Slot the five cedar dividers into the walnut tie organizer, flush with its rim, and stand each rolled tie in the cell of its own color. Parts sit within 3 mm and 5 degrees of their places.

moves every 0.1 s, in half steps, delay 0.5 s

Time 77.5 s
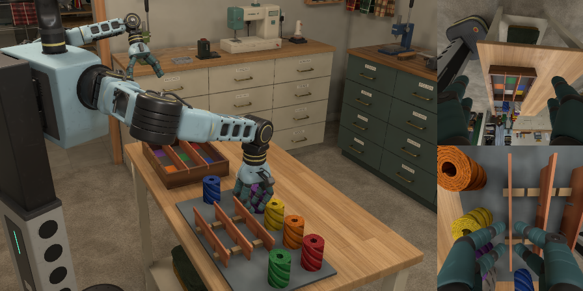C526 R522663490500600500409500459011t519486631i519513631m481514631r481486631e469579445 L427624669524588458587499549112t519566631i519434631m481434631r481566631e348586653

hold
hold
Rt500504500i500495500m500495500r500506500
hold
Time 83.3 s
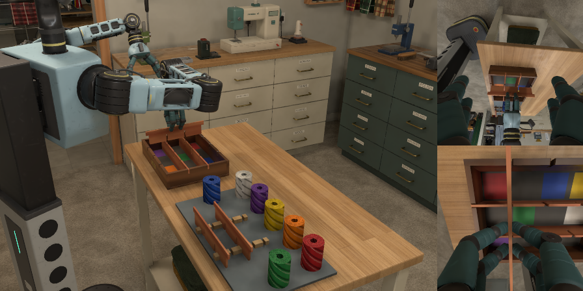C526 R461656612500600500540500409000t519493630i519508630m481508631r481493631e490600542 L426624669524588458587499549112t519566631i519434631m481434631r481566631e348586653

hold
hold
R501500497
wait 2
R502512499
R500526500499502503500
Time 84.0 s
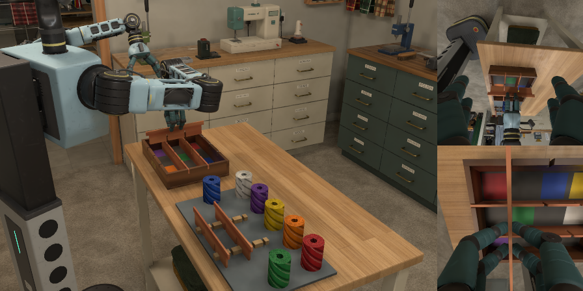C526 R461656612500600500540500409000t519493630i519508630m481508631r481493631e490600542 L426624669524588458587499549112t519566631i519434631m481434631r481566631e348586653

R500538500
R499542498
R501542497
R501544497
R501542497
R501538497
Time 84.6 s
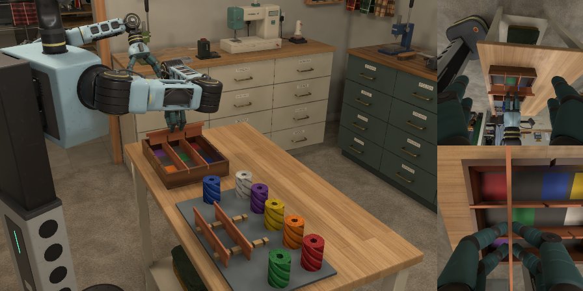C526 R461659612499600499540500408000t519493630i519508630m481508631r481493631e489602542 L426624669524588458587499549112t519566631i519434631m481434631r481566631e348586653

R501532497
R501526497
R499518498
hold
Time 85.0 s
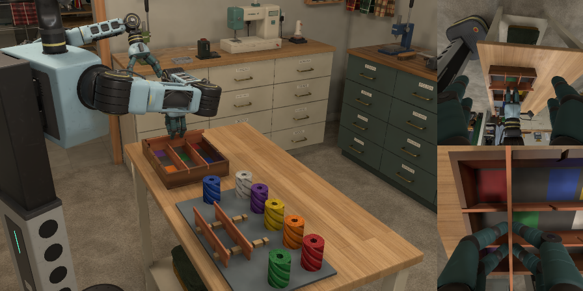C526 R461666612499600499540499408000t519493630i519508630m481508631r481493631e488605542 L426624669524588458587499549112t519566631i519434631m481434631r481566631e348586653

hold
hold
Rt500511494i500480488m500478487r500521488
Rt500504499i500493497m500492497r500507497
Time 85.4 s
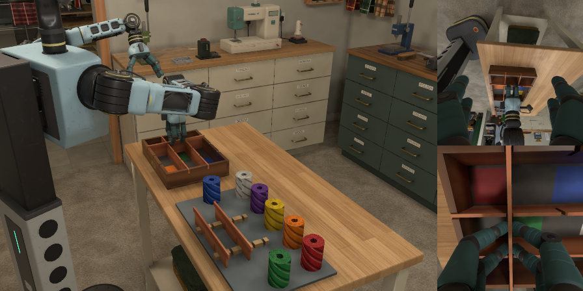C526 R461672612499600499540500408000t519493630i519508630m481508631r481493631e488607542 L426624669524588458587499549112t519566631i519434631m481434631r481566631e348586653

Rt500499500i500501500m500501500r500499500
Rt500497500i500503500m500503500r500497500
Rt500496500i500504500m500504500r500496500
hold
Rt500499500
Rt500499500m500502500r500497500
hold
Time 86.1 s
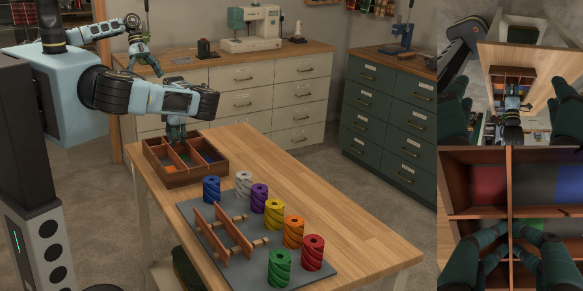C526 R461672612499600499540500408003t519491630i519510631m481510631r481491631e488607542 L426624669524588458587499549112t519566631i519434631m481434631r481566631e348586653

Rt500498501i500501501
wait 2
R501474497i500501500
R503446493
R512412478500504500500
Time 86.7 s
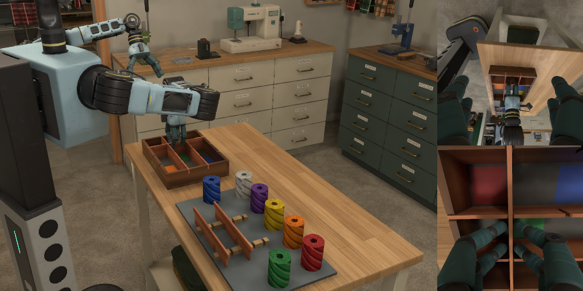C526 R461672613499600499540500408011t519487631i519513631m481514631r481486631e488607542 L426624669524588458587499549112t519566631i519434631m481434631r481566631e348586653

R524398456500510500500
R548416418500526500500
R568450382500540500500
R580480357500552500500
R582494345500558500500
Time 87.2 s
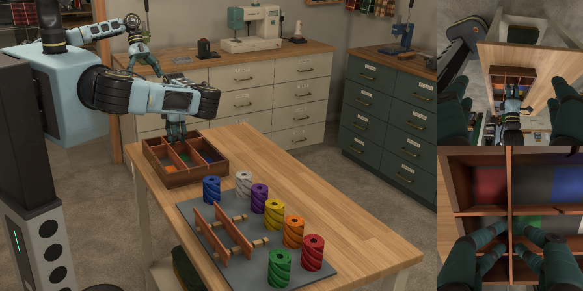C526 R462665612499600499539500408012t519486631i519514631m481514631r481486631e489604541 L426624669524588458587499549112t519566631i519434631m481434631r481566631e348586653

R580498341497562499500
R574500340497562499500
R571500339497564499500
R568500337498562501500
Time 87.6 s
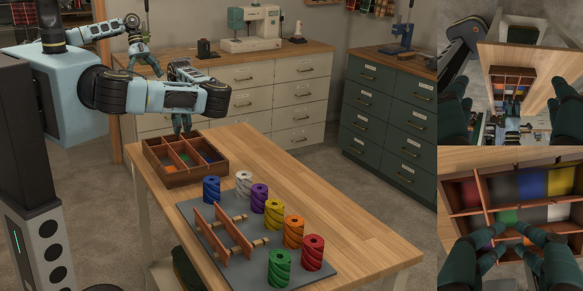C526 R471655596499600501521501402012t519486631i519514631m481514631r481486631e498600524 L426624669524588458587499549112t519566631i519434631m481434631r481566631e348586653

R564500335498562501500
R560500332497562499500
R556500330497562499500
R552500330497562499500
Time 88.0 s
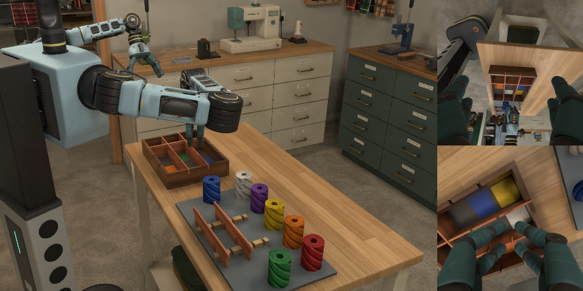C526 R484655570500600501486501401012t519486631i519514631m481514631r481486631e501598495 L427624669524588458587499549112t519566631i519434631m481434631r481566631e348586653

R549500330497564499500
R545498330497564499500e382442395
R542498330497562499500e379450413
R537500330498560501500e382458432
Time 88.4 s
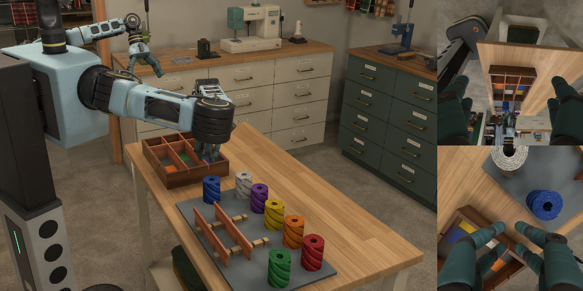C526 R494654543500600501453501412012t519486631i519514631m481514631r481486631e492590466 L427624669524588458587499549112t519566631i519434631m481434631r481566631e348586653

R531506332498554501500e386460446
R526510342497546499500e404470464
R518522375497530499500
R512532414497516499500
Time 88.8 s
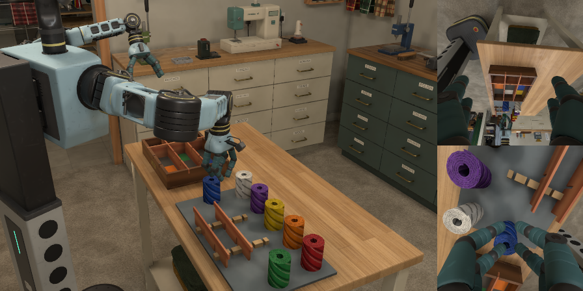C526 R502654515501600501425501434012t519486631i519514631m481514631r481486631e472579447 L427624669524588458587499549112t519566631i519434631m481434631r481566631e348586653

R505528455
R502516480
hold
hold
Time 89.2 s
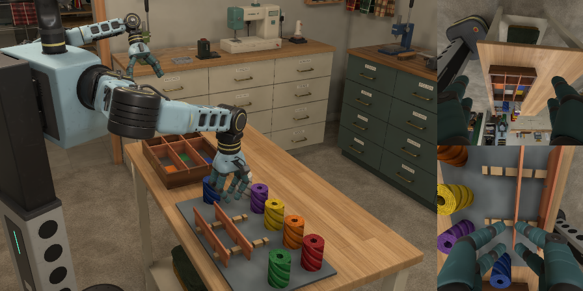C526 R507656489500600500410500457012t519486631i519514631m481514631r481486631e455574440 L427624669524588458587499549112t519566631i519434631m481434631r481566631e348586653

hold
hold
hold
R497500502
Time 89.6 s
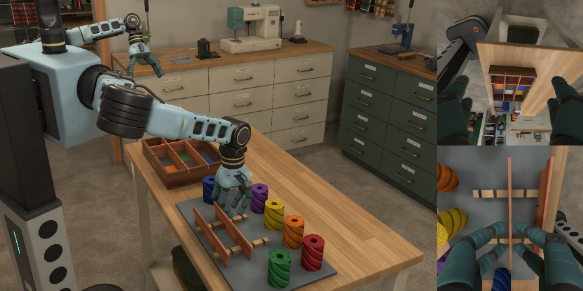C526 R508660483500600500408500460012t519486631i519514631m481514631r481486631e454573439 L427624669524588458587499549112t519566631i519434631m481434631r481566631e348586653

R498500504
hold
R498498501
hold
R497498499
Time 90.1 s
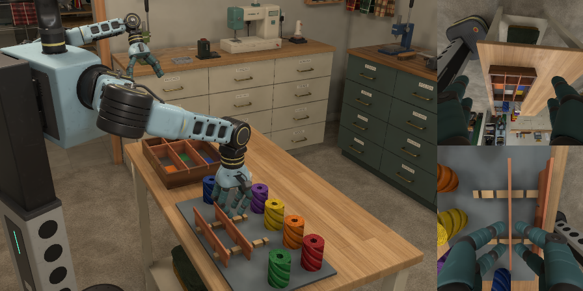C526 R508660483500600499408500460012t519486631i519514631m481514631r481486631e454573439 L427624669524588458587499549112t519566631i519434631m481434631r481566631e348586653

hold
R497502499
R497518499
R497536499
R497548499
R497550499
R497544499
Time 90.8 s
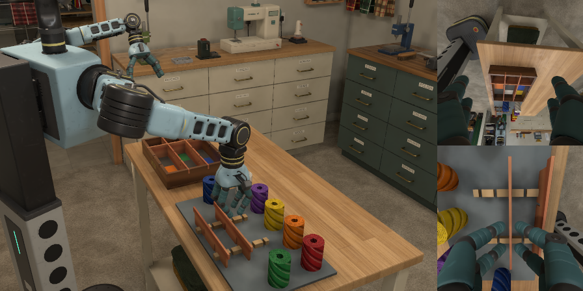C526 R508660484500600499409500460012t519486631i519514631m481514631r481486631e454573439 L427624669524588458587499549112t519566631i519434631m481434631r481566631e348586653

R497534499
R497522499502500499500
hold
hold
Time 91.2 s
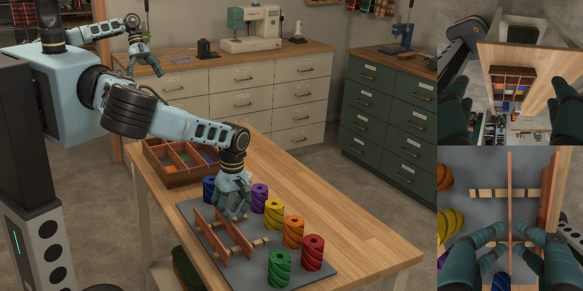C526 R508665484500600499409500460012t519486631i519514631m481514631r481486631e457574440 L427624669524588458587499549112t519566631i519434631m481434631r481566631e348586653

R497498499500500500500
R497498499
hold
Rt500505500i500494500m500494500r500506500
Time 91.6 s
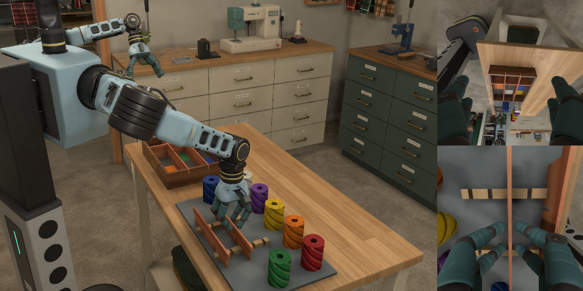C526 R508671484500600500409500460012t519486631i519514631m481514631r481486631e460575441 L427624669524588458587499549112t519566631i519434631m481434631r481566631e348586653

hold
Rt500505500i500494500r500506500
Rt500506500i500494500m500494500r500506500
R499490498t500503499i500495498m500494498r500506498e492508495
R499472498t500510495i500484492m500484492r500516492e484502493
R499448498t500516490i500474484m500474484r500525484
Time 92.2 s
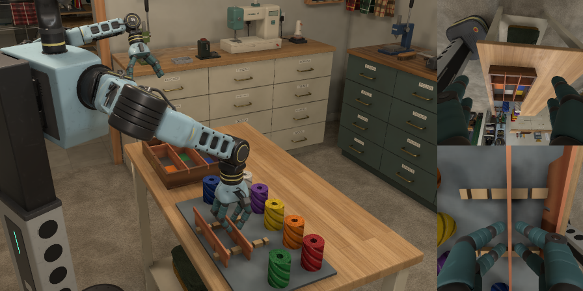C526 R507671484500600500408500460007t519488631i519512631m481512631r481488631e460575441 L427624669524588458587499549112t519566631i519434631m481434631r481566631e348586653

R497422499t500518489i500472482m500472482r500528482
R497414502t500517490
R497420499r500526483
R497442499
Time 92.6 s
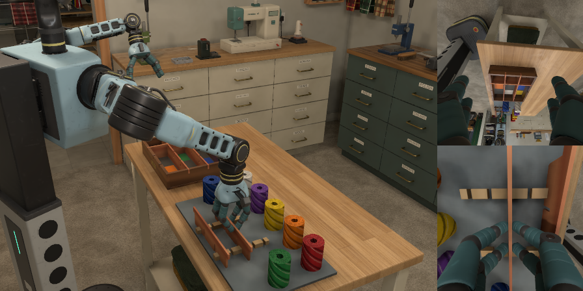C526 R507671484500600500408500460001t519491632i519509632m481509632r481492632e458575441 L427624669524588458587499549112t519566631i519434631m481434631r481566631e348586653

Ri500474483
hold
hold
hold
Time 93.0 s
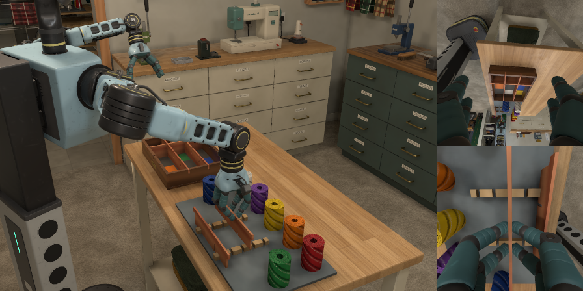C526 R507659484501600500408500460000t519493630i519507631m481508631r481493631e453572439 L427624669524588458587499549112t519566631i519434631m481434631r481566631e348586653

R495478510
R494458528500498500500e506506501
R487452570500488500500e527512505
R481462609500476500500e563522517
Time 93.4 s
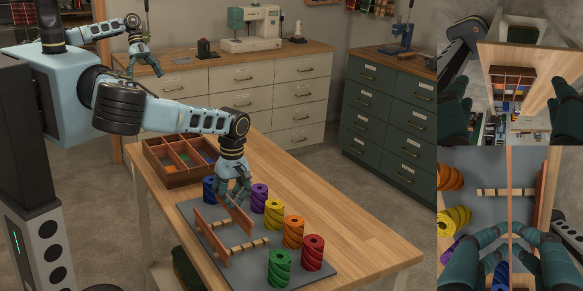C526 R507653484500600500408500460000t519493630i519507631m481508631r481493631e451572439 L427624669524588458587499549112t519566631i519434631m481434631r481566631e348586653

R474478639500458500500
R469490650500446500500
R465496652501436502500
R458498651503432501500
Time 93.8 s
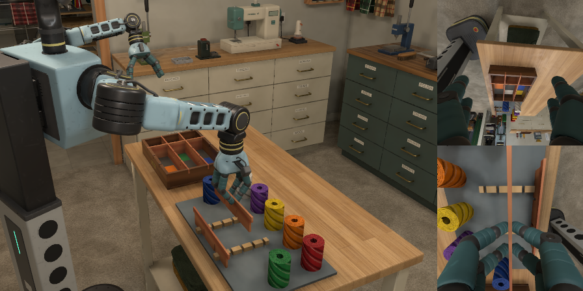C526 R507648488500600500409500458000t519493630i519507631m481508631r481493631e452572439 L427624669524588458587499549112t519566631i519434631m481434631r481566631e348586653

R455500651503430501500
R452500649502430499500
R449500648501432502500
R446498647501432502500
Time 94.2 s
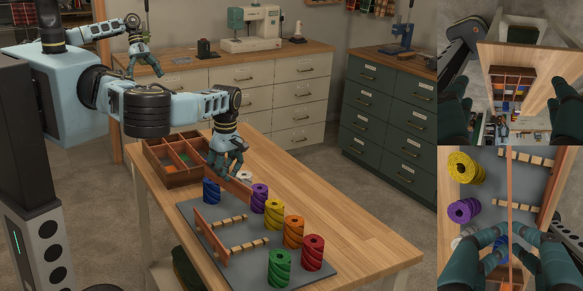C526 R503646512500600499424499435000t519493630i519507631m481508631r481493631e469577445 L427624669524588458587499549112t519566631i519434631m481434631r481566631e348586653

R443498647503432501500
R439498644502430499500e563546657
R436498642502430499500t500516492r500527483
R432498640502430499500
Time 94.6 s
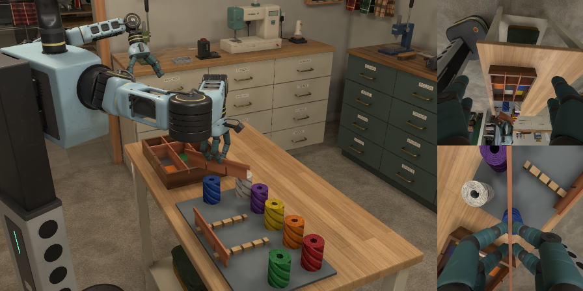C526 R496646537500600499456499410000t519493630i519507631m481508631r481493631e488586462 L427624669524588458587499549112t519566631i519434631m481434631r481566631e348586653

R429500639503432501500
R428502637503434501500
R428516633503446501500
R431534619502460499500
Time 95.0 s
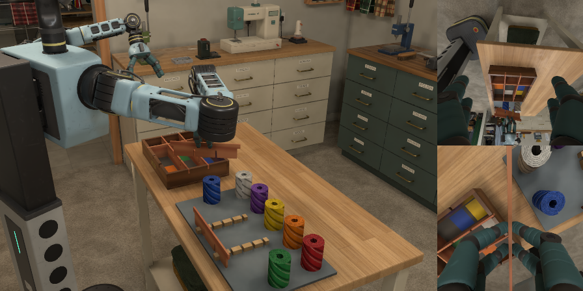C526 R486646561500600499494499400000t519493630i519507631m481508631r481493631e500595487 L427624669524588458587499549112t519566631i519434631m481434631r481566631e348586653

R449552584502478499500
R470558547
R489546516
hold
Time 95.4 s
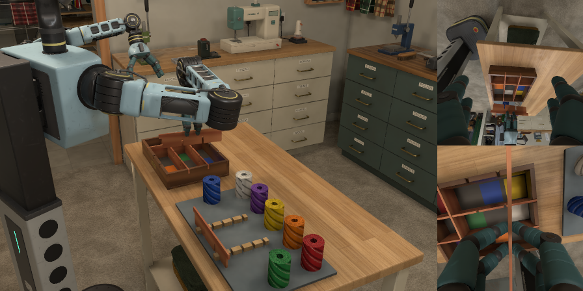C526 R475647585499600499531499405000t519493630i519507631m481508631r481493631e501599514 L427624669524588458587499549112t519566631i519434631m481434631r481566631e348586653

hold
hold
R501500497
hold
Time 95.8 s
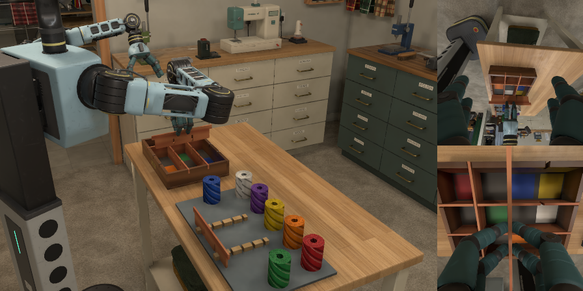C526 R468655596500600498540499409000t519493630i519507631m481508631r481493631e497603526 L426624669524588458587499549112t519566631i519434631m481434631r481566631e348586653

hold
hold
hold
hold
